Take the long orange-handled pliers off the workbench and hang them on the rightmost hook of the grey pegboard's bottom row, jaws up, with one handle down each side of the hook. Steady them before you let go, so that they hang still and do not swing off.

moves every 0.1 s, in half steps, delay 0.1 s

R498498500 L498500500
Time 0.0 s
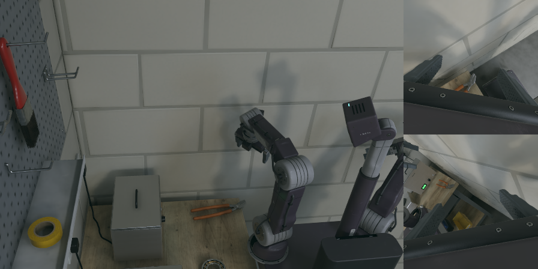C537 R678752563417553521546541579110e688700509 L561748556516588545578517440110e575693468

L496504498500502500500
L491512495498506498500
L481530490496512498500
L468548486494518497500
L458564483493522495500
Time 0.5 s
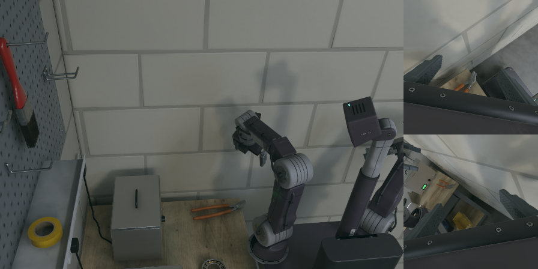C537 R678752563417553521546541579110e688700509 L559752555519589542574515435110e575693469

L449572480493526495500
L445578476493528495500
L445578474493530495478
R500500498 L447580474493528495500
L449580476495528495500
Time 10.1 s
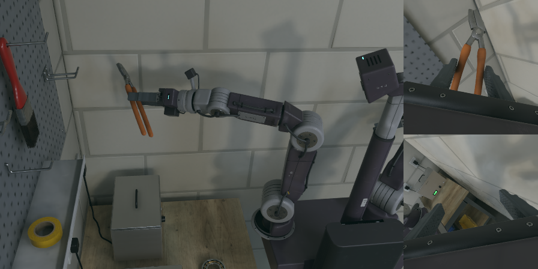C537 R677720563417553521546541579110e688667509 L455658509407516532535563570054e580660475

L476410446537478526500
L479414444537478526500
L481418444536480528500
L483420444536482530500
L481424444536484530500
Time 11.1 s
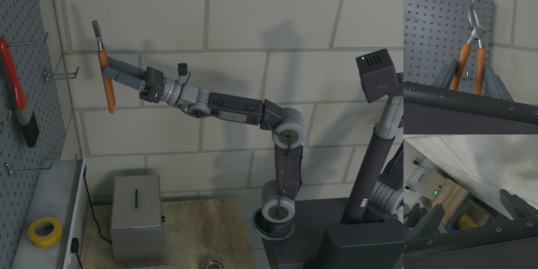C537 R677720563417553521546541579110e688667509 L443617482410456494489509599054e567660477

L483476492510498515500
L489484495507500511500
L496490498
hold
L504496500500500502500
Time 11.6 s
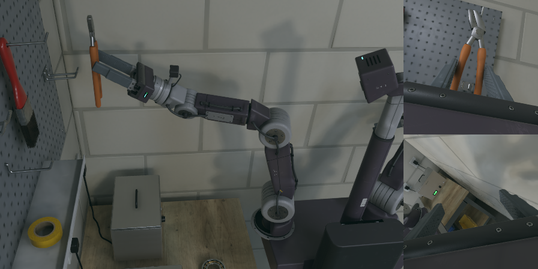C537 R677720563418553521546541579110e688667509 L439613480415448489488500599054e559661478

hold
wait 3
L502496502
hold
L504496502
hold
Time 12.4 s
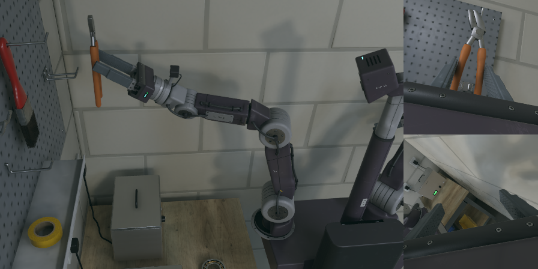C537 R677720563418553521546541579110e688667509 L439613480415448489488499599054e559661478

hold
hold
L492488501
L484480502500500498500
L476476503
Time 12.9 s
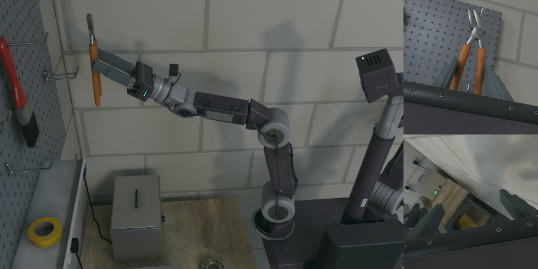C537 R677720563417553521546541579110e688667509 L438612480415448489488499599054e558661479

L470478502500502498500
L470484500
L474490499
L478494499500500500500
L482494498
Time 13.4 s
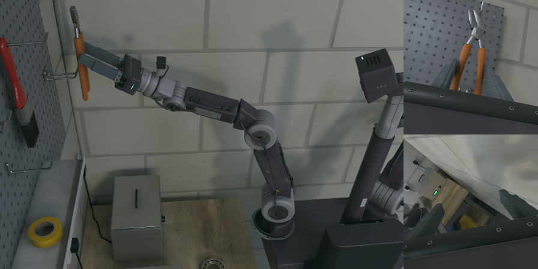C537 R677720563418553521546541579110e688667509 L430608480414450490489500599054e549663479

L482496498
L480498498
L477502497
L477508497
L480514498
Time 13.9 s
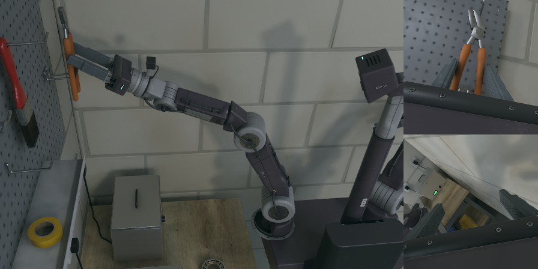C537 R677720563417553521546541579110e688667509 L423609479414450490489500599054e542666480

L486516500
L490518499
L494518499
L496518498
L498518500
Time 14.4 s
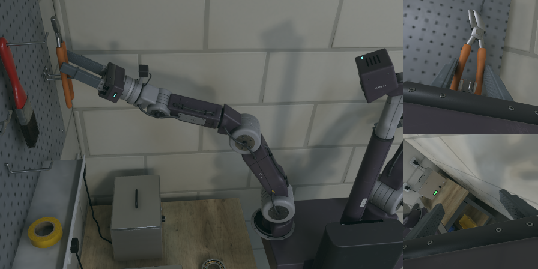C537 R677720563418553521546541579110e688667509 L419615479414450490489500599054e538668480

L500516500
L502512500
L502506500
hold
hold
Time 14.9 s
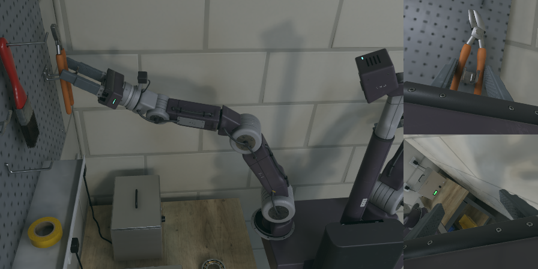C537 R677720563418553521546541579110e688667509 L418619479414450490489500599054e539668480

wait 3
L504496502
hold
hold
L504496502500500500510
L504496502500500500504
L504502502500500500508
L504516502
L502526500500500500504
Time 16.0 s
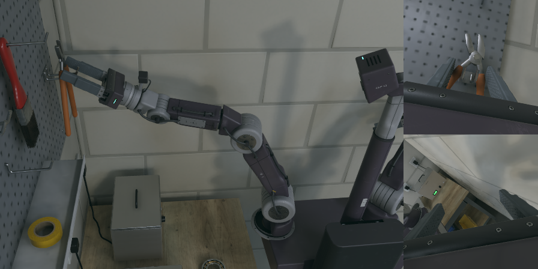C537 R677720563418553521546541579110e688667509 L419619479414450490488500599058e539667480

L498536500
L498534500500500498505
L496534502
L498524502502500500506
L500522502
